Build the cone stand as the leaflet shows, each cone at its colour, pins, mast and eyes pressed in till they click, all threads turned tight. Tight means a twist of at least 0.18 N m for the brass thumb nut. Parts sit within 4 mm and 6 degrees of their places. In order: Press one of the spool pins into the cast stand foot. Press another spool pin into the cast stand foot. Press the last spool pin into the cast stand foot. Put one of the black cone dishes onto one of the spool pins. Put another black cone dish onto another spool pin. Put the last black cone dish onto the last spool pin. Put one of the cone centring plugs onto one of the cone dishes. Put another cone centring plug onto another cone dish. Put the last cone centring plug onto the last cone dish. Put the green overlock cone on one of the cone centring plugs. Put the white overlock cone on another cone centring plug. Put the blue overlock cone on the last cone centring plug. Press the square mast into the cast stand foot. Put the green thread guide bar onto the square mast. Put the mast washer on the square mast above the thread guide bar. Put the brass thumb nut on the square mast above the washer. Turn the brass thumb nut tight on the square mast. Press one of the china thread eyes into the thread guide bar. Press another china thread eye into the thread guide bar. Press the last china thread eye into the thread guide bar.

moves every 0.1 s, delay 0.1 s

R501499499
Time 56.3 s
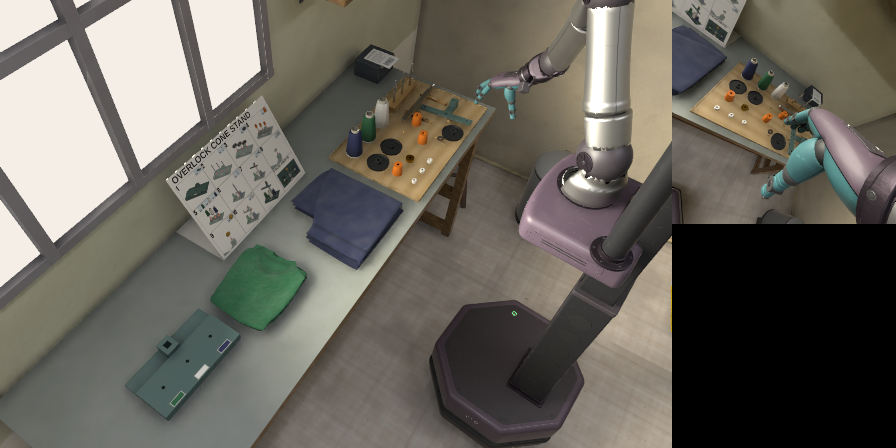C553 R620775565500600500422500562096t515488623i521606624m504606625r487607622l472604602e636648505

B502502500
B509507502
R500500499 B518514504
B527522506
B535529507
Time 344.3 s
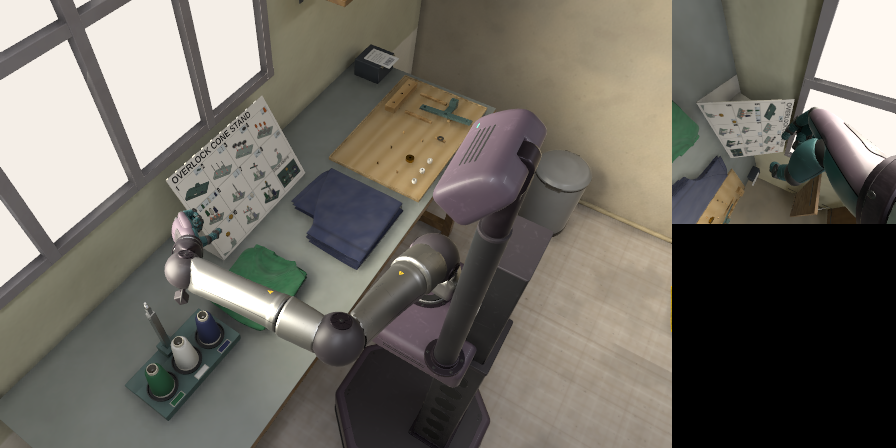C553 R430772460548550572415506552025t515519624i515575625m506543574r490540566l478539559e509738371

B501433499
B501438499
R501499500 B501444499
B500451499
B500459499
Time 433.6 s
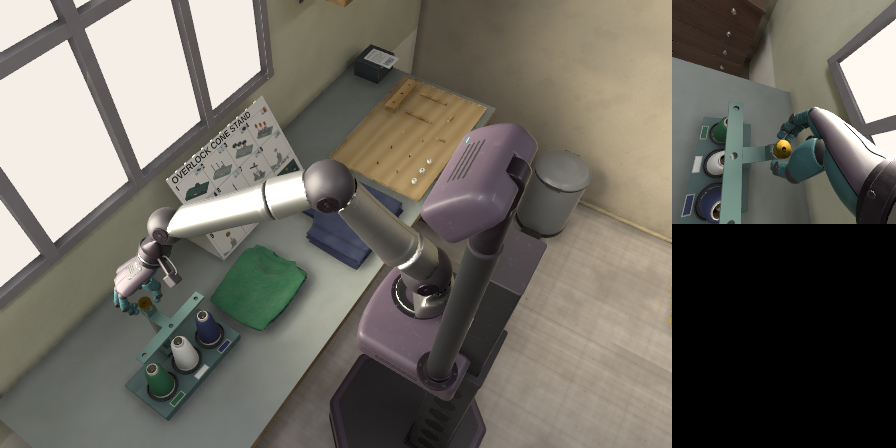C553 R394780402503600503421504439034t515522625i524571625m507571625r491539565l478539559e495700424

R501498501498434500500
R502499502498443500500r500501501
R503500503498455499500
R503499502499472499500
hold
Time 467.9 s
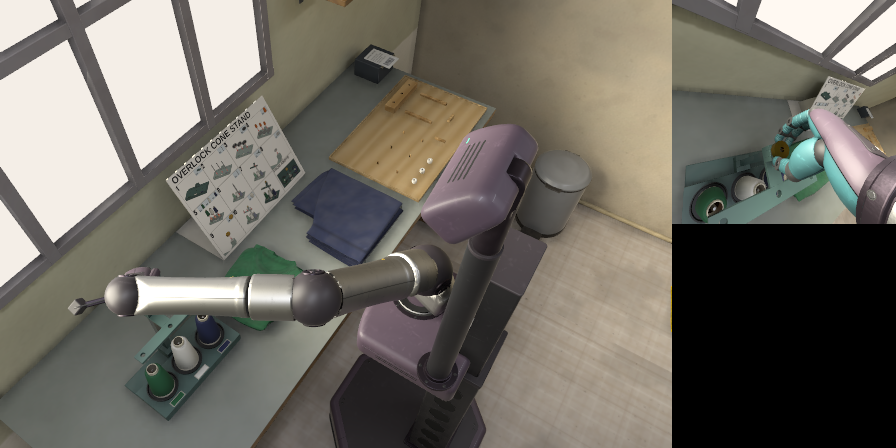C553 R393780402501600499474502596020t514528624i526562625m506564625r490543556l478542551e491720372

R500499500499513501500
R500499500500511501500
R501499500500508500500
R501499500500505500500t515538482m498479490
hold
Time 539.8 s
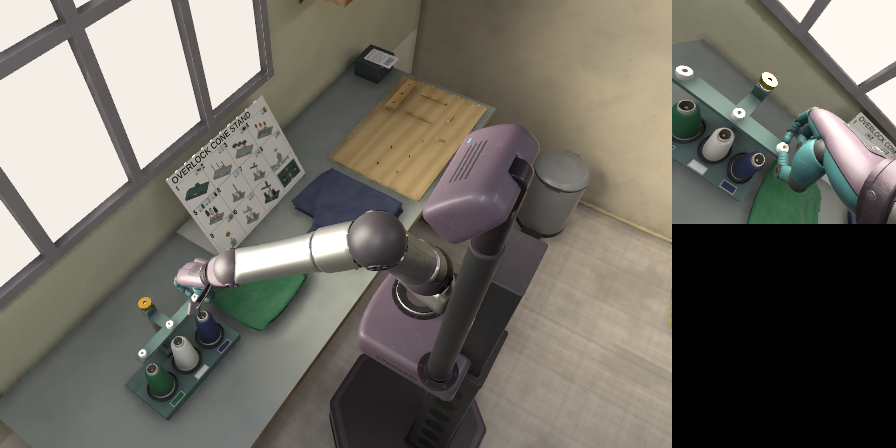C553 R419790412495600502412494546005t516532606i518560608m506545562r490543556l478542551e519691383

hold
Rt502510495i502490495
R502503501t499500500i500499500
Rt500498500i500502500
R501501500t500495501i499504500
R501494501t499489500i498512500m500499503r500499502l500499501
R502485500t498485501i497519499m500499506r500497503l501498505
R506474501t500489501i498513499r500498506l500499503
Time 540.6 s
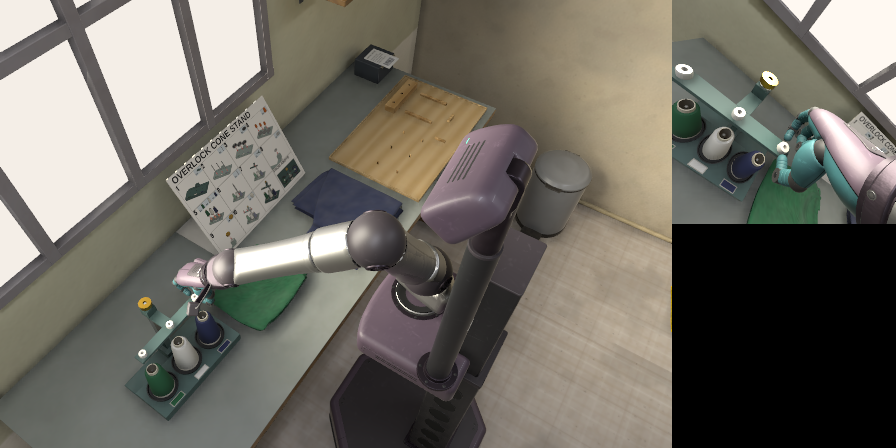C553 R419789412495600502412495547022t515521607i517572608m506544565r490542558l478541553e520690383

R512467500t501495500i500505500m500500506r500499503l501498503
R526466501i500499500m500500505r500500502l501498503
R540469501m500499505r500500502
R554477502l500500502
R560484502r500500502l500500502e559479533
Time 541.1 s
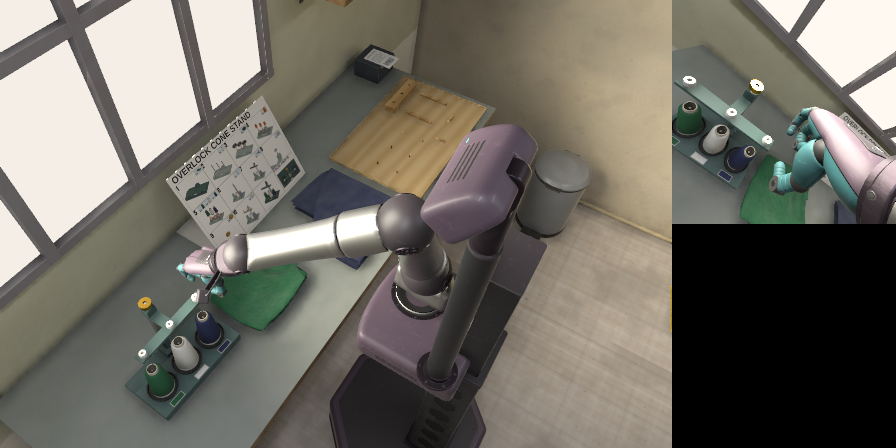C553 R431776412495600502412494546029t516516607i516577607m506543573r490540563l479538557e536683389

R557491502r500500502e552482545
R549497502r500500502e541484564
R537500501500500499500r500500502l500501501e526490568
R526500501
R515499501
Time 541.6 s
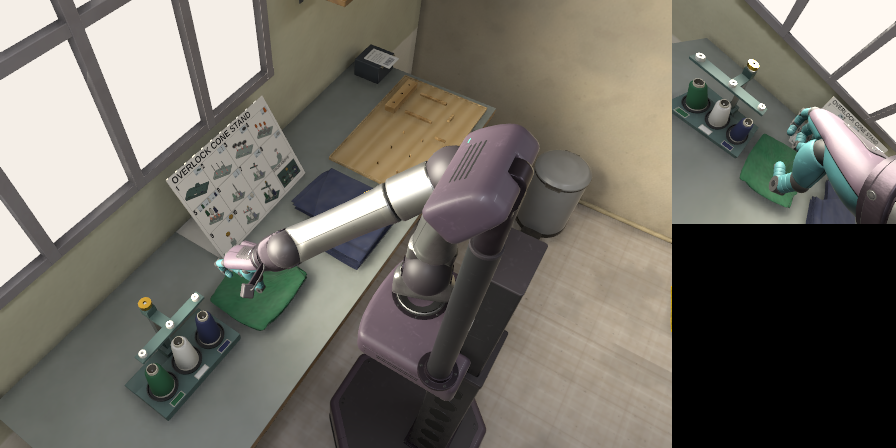C553 R451774413495600502412495547029t516516607i516577607m506543574r490540566l478539560e552677413

R508499500
Rl501500500
hold
hold
hold
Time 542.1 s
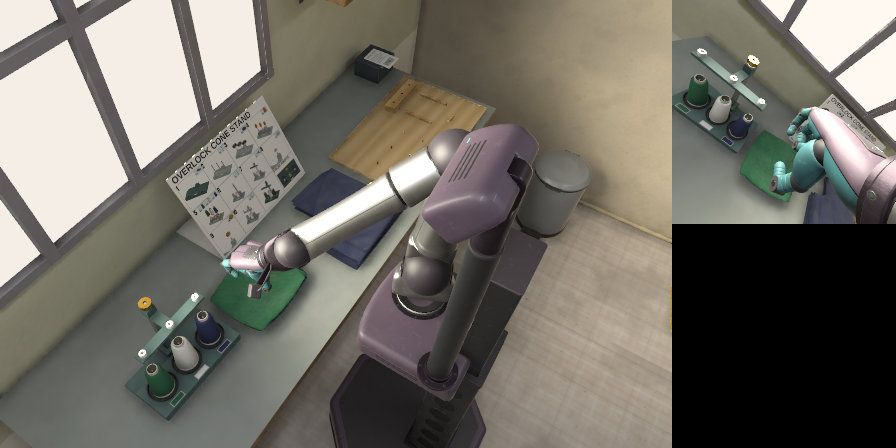C553 R452774413495600502412495546029t516516607i516577607m506543574r490540566l479539560e553677418

hold
hold
hold
hold
hold
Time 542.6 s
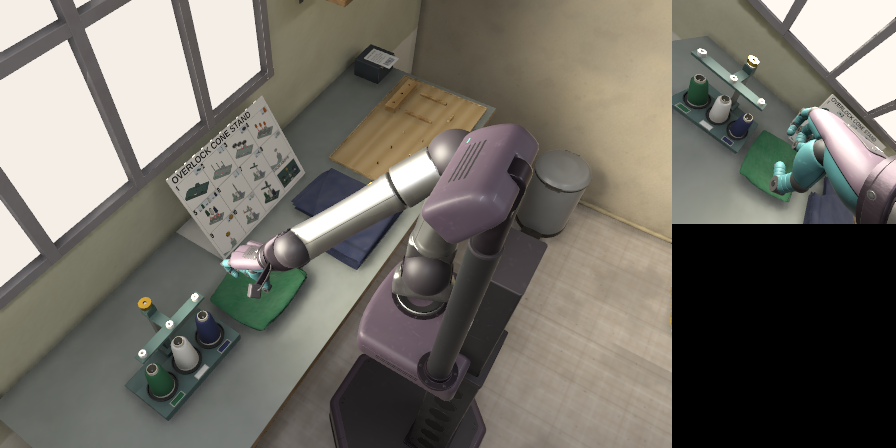C553 R452774413495600502412495546029t516516607i516577607m506543574r490540566l479539560e553677418

done
